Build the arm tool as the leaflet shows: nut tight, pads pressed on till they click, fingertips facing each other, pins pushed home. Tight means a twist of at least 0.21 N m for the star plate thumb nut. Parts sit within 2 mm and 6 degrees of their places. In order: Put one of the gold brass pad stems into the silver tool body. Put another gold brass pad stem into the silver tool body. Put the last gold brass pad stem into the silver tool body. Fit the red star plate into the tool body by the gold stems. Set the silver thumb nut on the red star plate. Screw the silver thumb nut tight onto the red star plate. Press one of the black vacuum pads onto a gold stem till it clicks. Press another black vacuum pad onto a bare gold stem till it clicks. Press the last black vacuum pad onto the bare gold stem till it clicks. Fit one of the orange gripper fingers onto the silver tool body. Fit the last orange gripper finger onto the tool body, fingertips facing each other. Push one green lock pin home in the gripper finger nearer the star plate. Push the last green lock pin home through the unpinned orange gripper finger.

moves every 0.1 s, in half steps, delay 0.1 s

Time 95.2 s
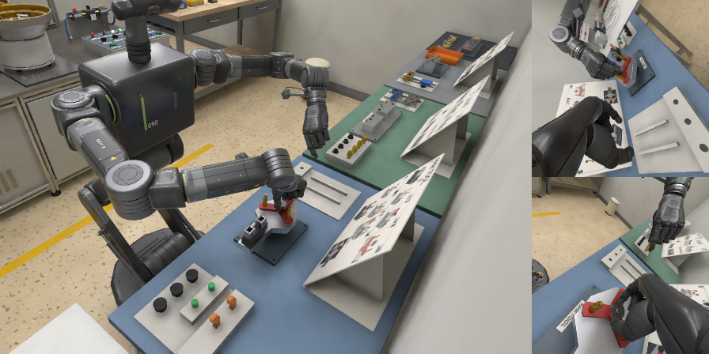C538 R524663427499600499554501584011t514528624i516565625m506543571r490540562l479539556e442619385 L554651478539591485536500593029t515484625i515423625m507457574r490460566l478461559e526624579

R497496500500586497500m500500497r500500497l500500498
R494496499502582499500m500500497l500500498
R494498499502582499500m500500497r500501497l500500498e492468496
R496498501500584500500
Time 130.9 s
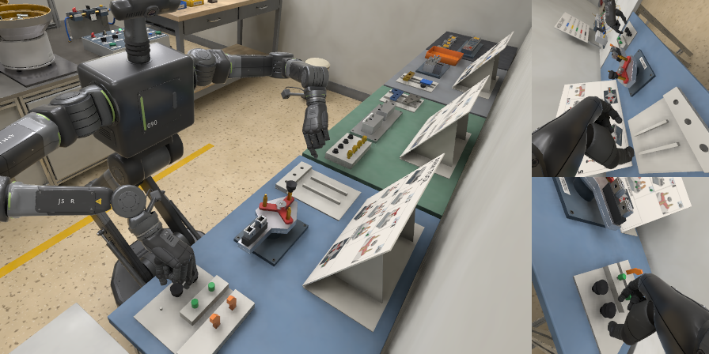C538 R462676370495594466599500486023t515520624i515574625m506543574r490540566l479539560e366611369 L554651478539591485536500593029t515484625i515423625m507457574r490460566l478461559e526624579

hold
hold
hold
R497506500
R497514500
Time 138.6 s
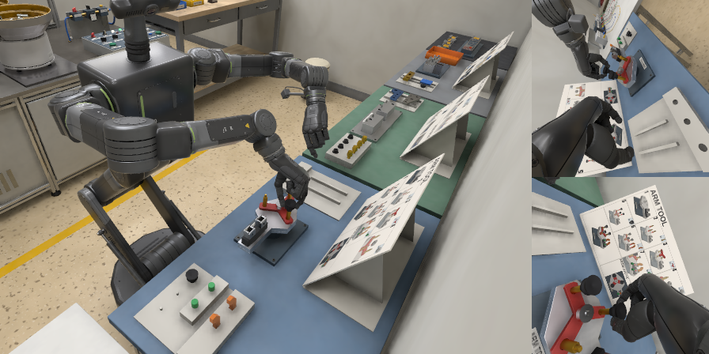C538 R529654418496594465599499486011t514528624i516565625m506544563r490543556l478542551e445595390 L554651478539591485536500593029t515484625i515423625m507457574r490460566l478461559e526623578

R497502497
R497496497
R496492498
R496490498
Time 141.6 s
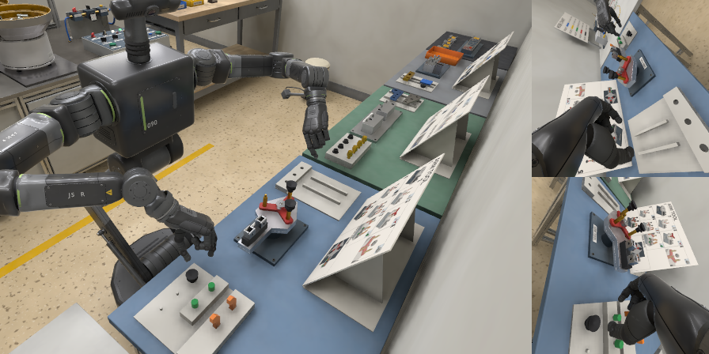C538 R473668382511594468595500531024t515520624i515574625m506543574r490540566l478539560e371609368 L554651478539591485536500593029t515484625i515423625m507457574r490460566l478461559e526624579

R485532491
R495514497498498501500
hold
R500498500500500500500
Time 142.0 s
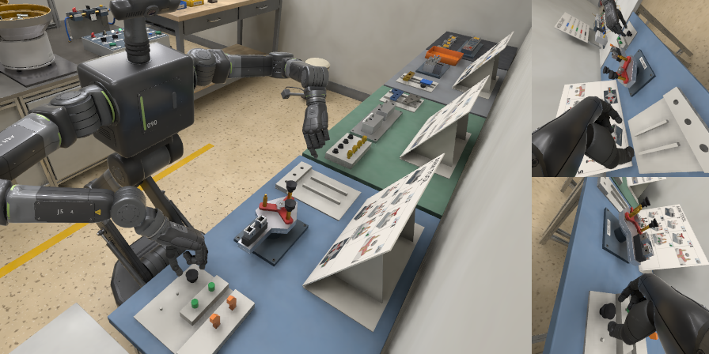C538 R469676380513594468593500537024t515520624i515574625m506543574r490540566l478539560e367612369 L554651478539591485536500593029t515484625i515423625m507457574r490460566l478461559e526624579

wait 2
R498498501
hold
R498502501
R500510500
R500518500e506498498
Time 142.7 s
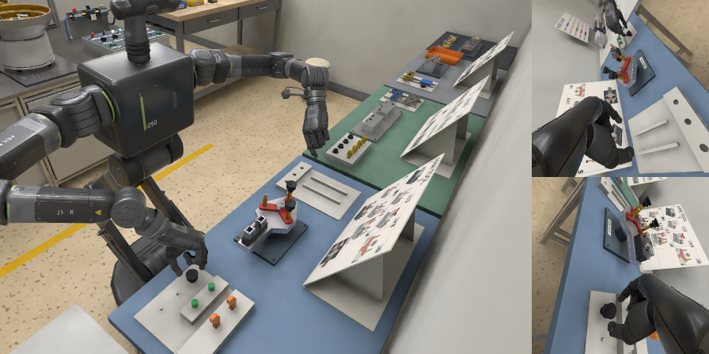C538 R469676380513594468593500537024t515520624i515574625m506543574r490540566l478539560e367612369 L554651478539591485536500593029t515484625i515423625m507457574r490460566l478461559e526624579

R500524500
R500522500t500505500i500495500
R500518503
R500508503i500495500
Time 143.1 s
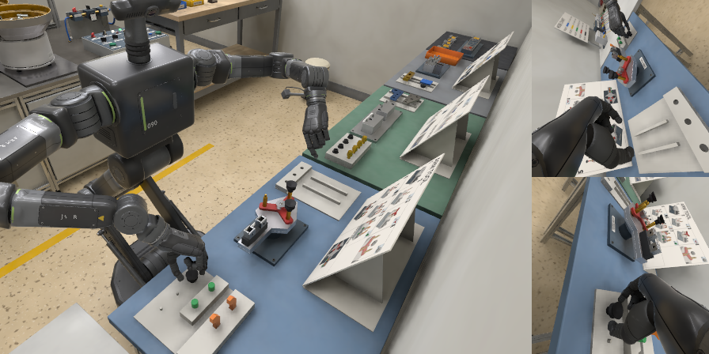C538 R469681380513594468593500537020t515522624i515571625m506543574r490540566l478539560e368613368 L554651478539591485536500593029t515484625i515423625m507457574r490460566l478461559e526624578

R498502501t500504500i500495500
Ri500495500
Rt500504500i500495500
Rt500501499i500497499
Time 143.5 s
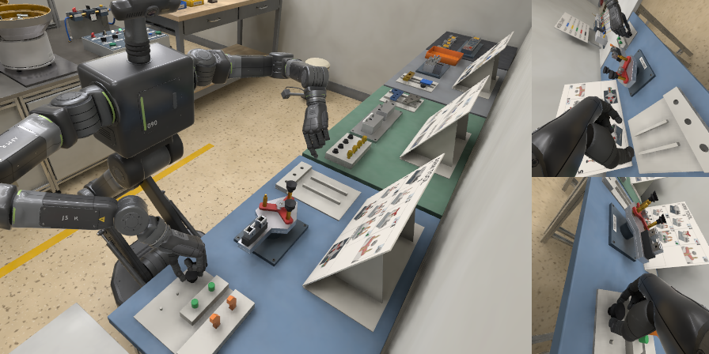C538 R469682380513594468593500537014t515526624i515567626m506543574r490540566l478539560e369613368 L554651478539591485536500593029t515484625i515423625m507457574r490460566l478461559e526624579

Rt500506498i501494498m500500499r500500499l501500498
Rt501510497i502490497m500500497r500500497
Rt501511498l501501497
Ri501490497m500500497r500500497
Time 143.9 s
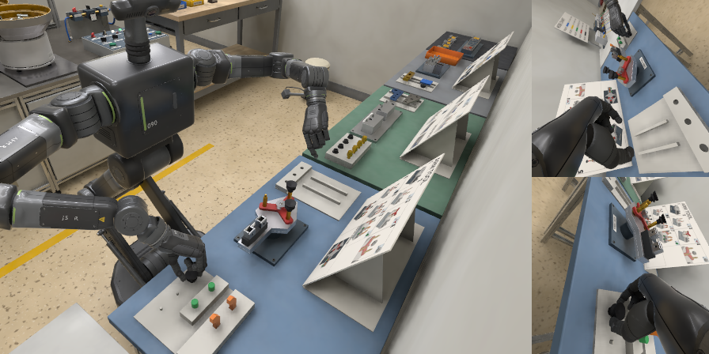C538 R469682380513594468593500537012t515527624i516565625m506544572r490540564l479539558e369613368 L554651478539591485536500593029t515484625i515423625m507457574r490460566l478461559e526624579

Rm500500497r500500497l501500497
Rm500500497l500500498
R501498502m500500497r500500497l500500498
Rm500500497l500500498
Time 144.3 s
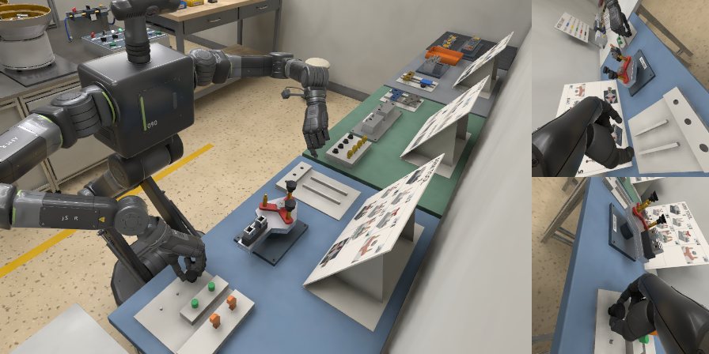C538 R469682380513594468593500537012t516528624i515565625m507544568r491540561l479540555e369613368 L554651478539591485536500593029t515484625i515423625m507457574r490460566l478461559e526624579

Rm500500497r499500497l500501498
hold
Rm500500497r500501498l500501498
hold
R500490503
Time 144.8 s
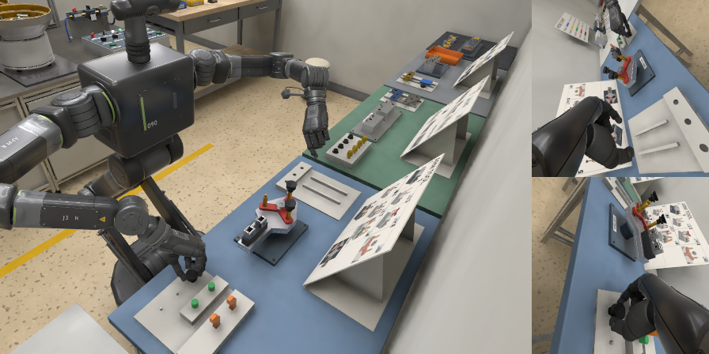C538 R469682380513594468593500537012t516528624i515565625m507544565r490540557l478541552e369613368 L554651478539591485536500593029t515484625i515423625m507457574r490460566l478461559e526624579

R500478503m500501499r499501499l500501499
R504454505
R509432511
R519418523r500502499
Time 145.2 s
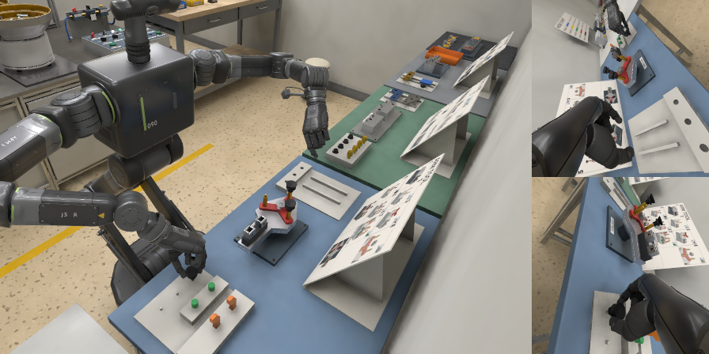C538 R470678380513594468593500537012t516527624i515565625m507545563r490542556l478542551e368612368 L554651478539591485536500593029t515484625i515423625m507457574r490460566l478461559e526624578

R532412536e532464492
R540414547e552458494
R548418554e565456494
R552426561e574458497
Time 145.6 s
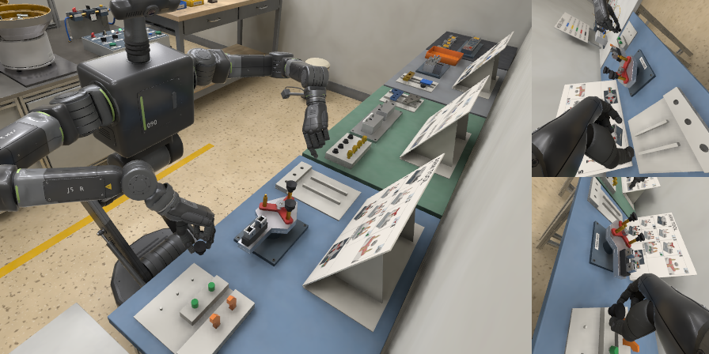C538 R476660387513594468593500537012t516528624i515565625m507545562r490543555l478542551e374605368 L554650478539591485536500593029t515484625i515423625m507457574r490460566l478461559e526624579

R557434564e580454500
R561454569e590454507
R566472575
R570488580
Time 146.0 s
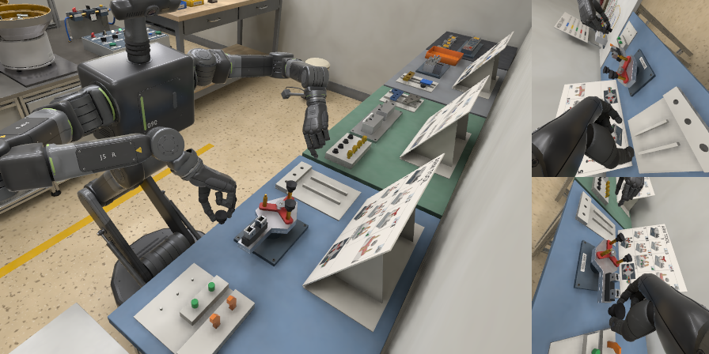C538 R487647400513594468593500537012t516528624i515565625m507545562r490543555l478542551e391596368 L554651478539591485536500593029t515484625i515423625m507457574r490460566l478461559e526624579

R572494583
R570500580e606482533
R567502580e601484539
R557508567e583492536
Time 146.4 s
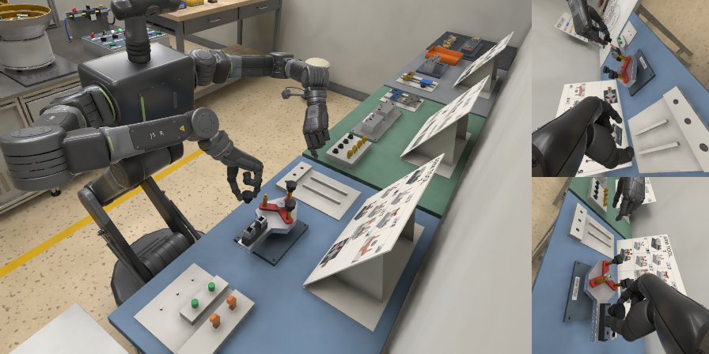C538 R503646417512594468593500537012t516528624i515565625m507545562r490543555l478542551e414591373 L554651478539591485536500593029t515484625i515423625m507457574r490460566l478461559e526624579

R543514553
R525518531
R511516514
R503508503
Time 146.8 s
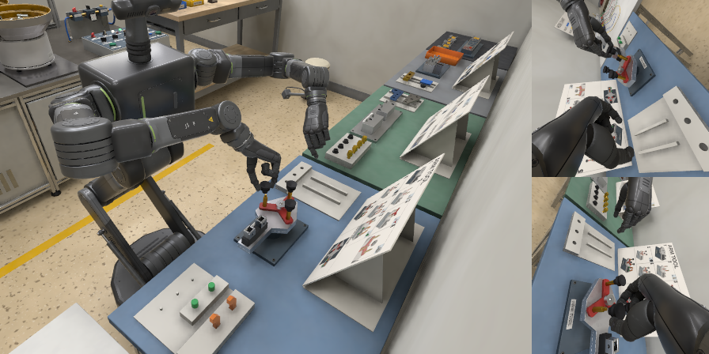C538 R513649429512594468593500537012t515527624i515565625m507545562r490543555l478542551e429591380 L554651478539591485536500593029t515484625i515423625m507457574r490460566l478461559e526624579

hold
hold
hold
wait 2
R494498499
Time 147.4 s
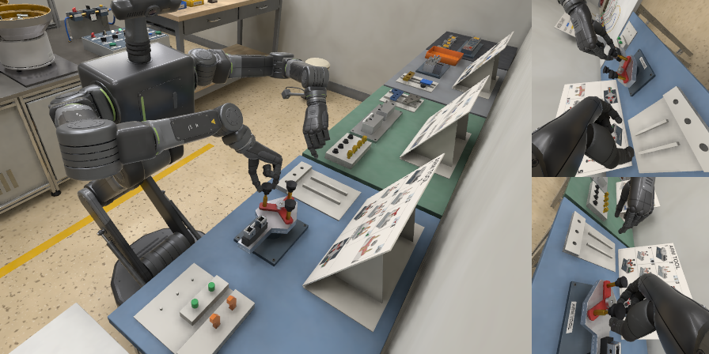C538 R513650430513594468593500537013t515527624i515565625m507545562r490543555l478542551e430592380 L554651478539591485536500593029t515484625i515423625m507457574r490460566l478461559e526624579

hold
R496498498
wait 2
R499500498500500503500
R499500498501500504500
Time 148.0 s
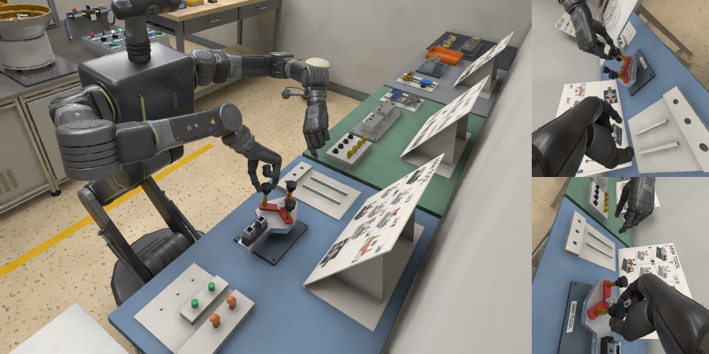C538 R513650429513594468593500537013t515527624i515565625m507545562r490543555l478542551e429592380 L554651478539591485536500593029t515484625i515423625m507457574r490460566l478461559e526624579

R497502500
R497502500
R497504500
R497504500
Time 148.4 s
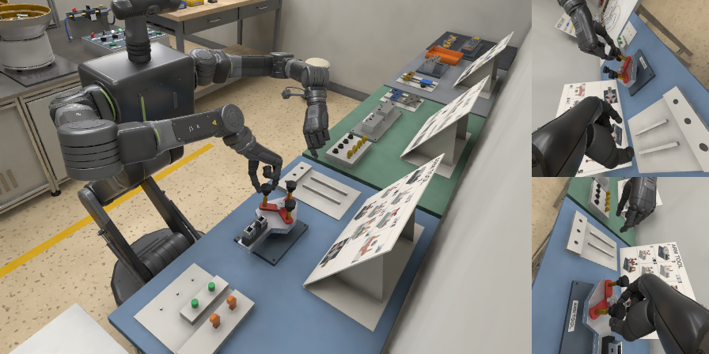C538 R513651429511594469593502537013t515527624i515565625m507545562r490543555l478542551e430592380 L554651478539591485536500593029t515484625i515423625m507457574r490460566l478461559e526624579

R497506500
R497506500
Rt500511497i502491498
hold
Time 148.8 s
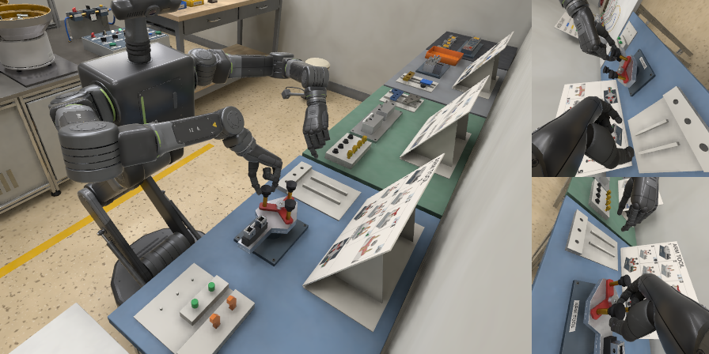C538 R513653429511594469593502537013t515527624i515565625m507545562r490543555l478542551e430593380 L554651478539591485536500593029t515484625i515423625m507457574r490460566l478461559e526624579

hold
R497500500t501519494i502482494m500500501r500499501l500500501
R497502500t503530488i504471488
R497504500t504532487i505468486r500500501
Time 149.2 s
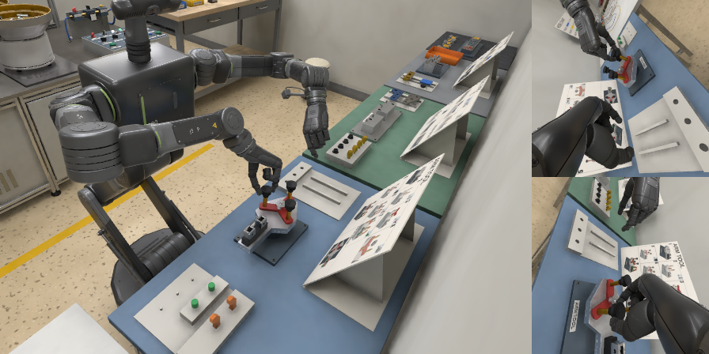C538 R513653429511594468593502537012t515528624i516566625m507545563r490543556l478542551e430593380 L554651478539591485536500593029t515484625i515423625m507457574r490460566l478461559e526624579

R497504500t505532487i505467486r500501500
R497504500
R497508500t507532486m500500499l501500499
R497512497t506533486i506469486
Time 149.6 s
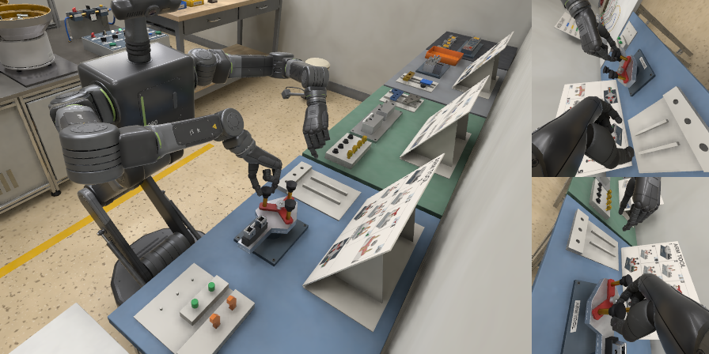C538 R513654429511594469593501537011t514528624i515565625m507545563r490543556l478542551e430593380 L554651478539591485536500593029t515484625i515423625m507457574r490460566l478461559e526624579

R497518497
R497522497500500503500
R497524497
R497522497
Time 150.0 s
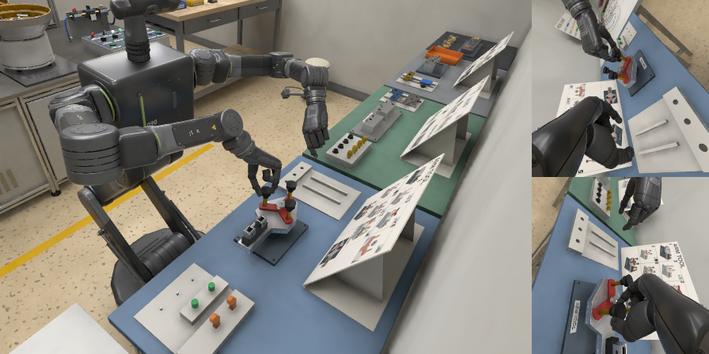C538 R513654429512594468593501537011t514528624i515564625m507545562r490543556l478542551e431594380 L554651478539591485536500593029t515484625i515423625m507457574r490460566l478461559e526624579

hold
R497512497
R497502497
R497496497e500492503
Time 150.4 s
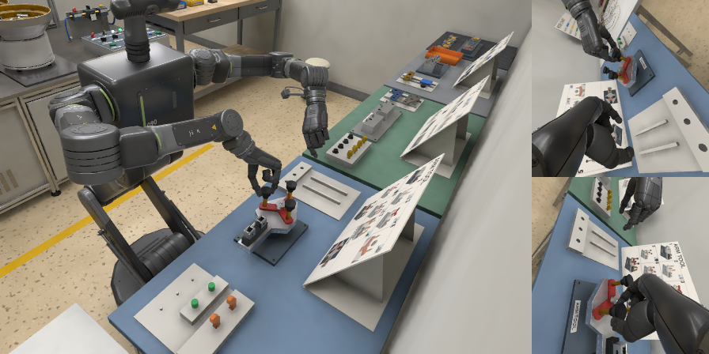C538 R513654429511594468593501537011t513528624i515564625m507545562r490543556l478542551e431594380 L554651478539591485536500593029t515484625i515423625m507457574r490460566l478461559e526624579

R497492497e497486503
R496492498t504533487i506469486e498492501
hold
R497492500
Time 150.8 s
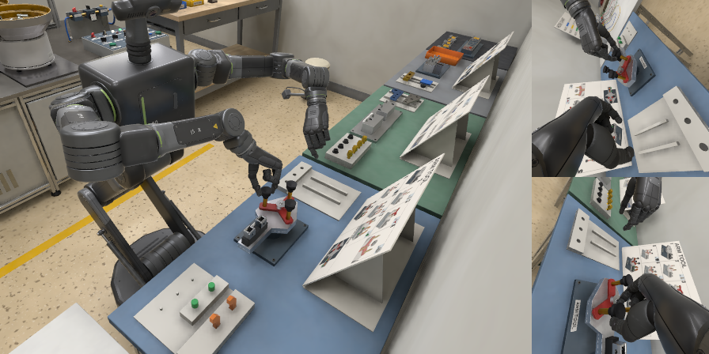C538 R513654429510594468593503537012t515528624i515564625m507545562r490543556l478542551e430593380 L555651478539591485536500593029t515484625i515423625m507457574r490460566l478461559e526624579

hold
Rt502526491i504476490
R497496500t500509498i501491498
Rt500499500i500501500
R496498498t500499500
R496498498t500499500i500502500
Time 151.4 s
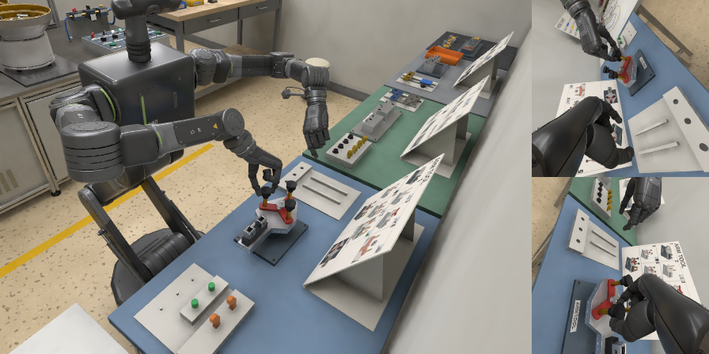C538 R513654429510594468593502537014t515526624i515565625m507545562r490543556l478542551e430593380 L554651478539591485536500593029t515484625i515423625m507457574r490460566l478461559e526623579

R496490498t500498500i500502500
R497480497502504499500t500499500i500500499
R496472488502512496500
R491470476503522495500i500499500
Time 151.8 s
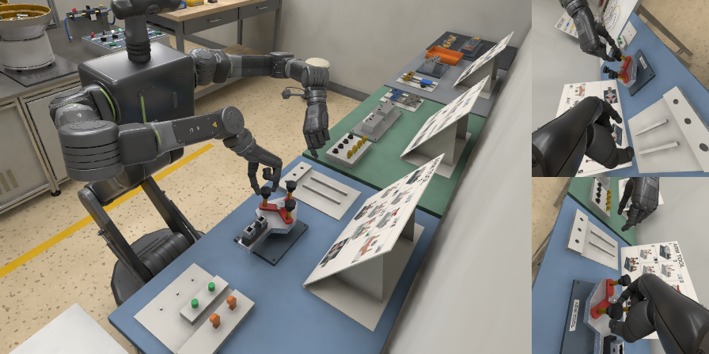C538 R513652429510594469593502536017t515524624i515568625m507545562r490543556l478542551e430592380 L554651478539591485536500593029t515484625i515423625m507457574r490460566l478461559e526624579

R486478460507536492500m500500501
R483488447508548488500m500499505r500500503l500499501
R481494438510556487500t500501500m500498507r500498506l500498505e476504486
R481498435510558487500i500501500m500498507r500496505l500499504e478500489
